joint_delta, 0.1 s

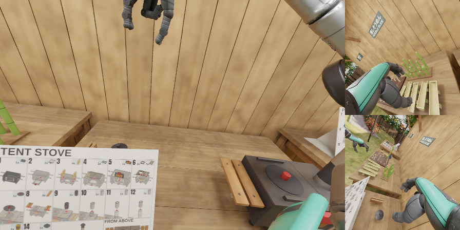R joints 160 53 -108 86 130 -66 -6, 539 -170 569, 18 22 -96, 70 65 28, 67, tips 15 6 124, 24 87 125, 6 88 125, -10 40 66, -21 39 60. L joints 103 98 -70 117 73 -45 28, 557 419 376, 47 -1 -88, -88 0 -47, 66, tips 15 -6 124, 24 -87 125, 6 -87 125, -10 -40 66, -22 -39 60. Torso joints 148. Base. Head -31 17. Camera 195 -49 550, 71 -50 -49, -51 -85 13

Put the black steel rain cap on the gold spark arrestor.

R418514544537429526533500t500500500m500500500r500500500l500500499 L500500499500500501500500t500501500i500500501m501500500r500500500l500500500 B500500500
